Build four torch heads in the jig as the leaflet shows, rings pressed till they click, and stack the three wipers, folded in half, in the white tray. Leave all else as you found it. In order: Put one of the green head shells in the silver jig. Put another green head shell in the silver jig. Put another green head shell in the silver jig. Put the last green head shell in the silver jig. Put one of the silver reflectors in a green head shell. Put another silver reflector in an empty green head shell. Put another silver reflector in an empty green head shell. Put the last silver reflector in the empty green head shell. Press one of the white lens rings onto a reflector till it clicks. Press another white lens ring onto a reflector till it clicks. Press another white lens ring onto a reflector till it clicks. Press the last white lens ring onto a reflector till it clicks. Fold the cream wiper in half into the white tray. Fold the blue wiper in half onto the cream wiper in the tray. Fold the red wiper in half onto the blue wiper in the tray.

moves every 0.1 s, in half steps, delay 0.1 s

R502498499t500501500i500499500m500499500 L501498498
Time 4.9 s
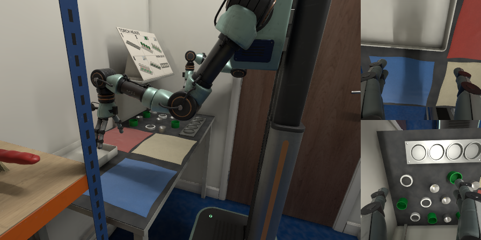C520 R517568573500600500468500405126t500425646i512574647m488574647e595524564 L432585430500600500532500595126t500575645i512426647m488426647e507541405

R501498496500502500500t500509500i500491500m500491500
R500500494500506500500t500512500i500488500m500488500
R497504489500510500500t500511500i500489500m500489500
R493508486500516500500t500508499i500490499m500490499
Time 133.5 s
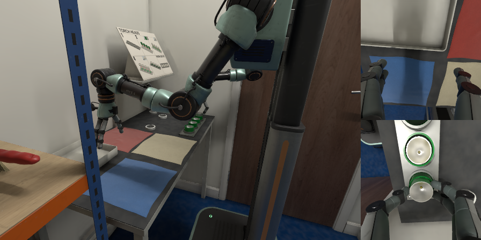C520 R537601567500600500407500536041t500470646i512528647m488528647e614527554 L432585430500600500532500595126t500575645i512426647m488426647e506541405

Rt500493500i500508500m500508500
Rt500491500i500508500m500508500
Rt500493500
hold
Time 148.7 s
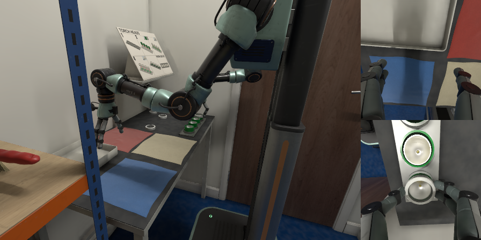C520 R536604567500600500407500536053t500463645i512532646m488534646e613529552 L432585430500600500532500595126t500575645i512426647m488426647e506541405

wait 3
Rt500508499i500495499m500494499
Rt500499500i500499500m500499500
Rt500498500i500501500m500501500
Rt500497500i500503500m500503500
Rt500497500i500504500m500504500
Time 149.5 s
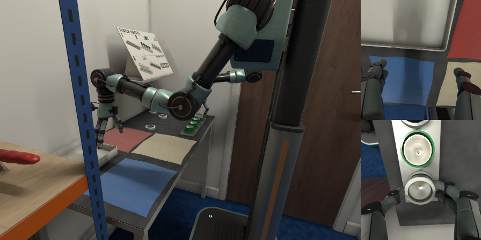C520 R536604567500600500407500536056t500460645i512533646m488535646e613529552 L432585430500600500532500595126t500575645i512426647m488426647e506541405

Rt500493500i500510500m500509500
Rt500490500i500513500m500512500
Rt500493500
Ri500507500m500506500
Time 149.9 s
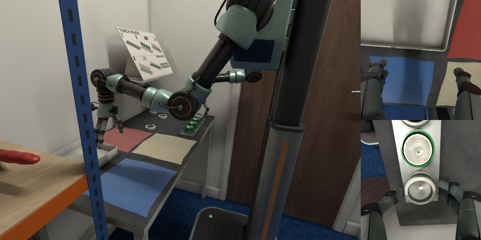C520 R536604567500600500407500536074t500453646i512543646m488544646e613529552 L432585430500600500532500595126t500575645i512426647m488426647e506541405

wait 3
R501498498
hold
hold
R501494498
R501488498
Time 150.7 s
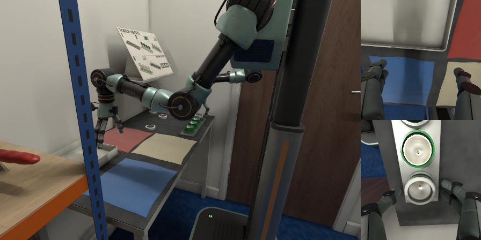C520 R536604567500600500407500536079t500451646i512548646m488548646e613529552 L432585430500600500532500595126t500575645i512426647m488426647e506541405

R501480498500502500500
R498476499500504500500
R491476502499508502500
R483478502498514501500
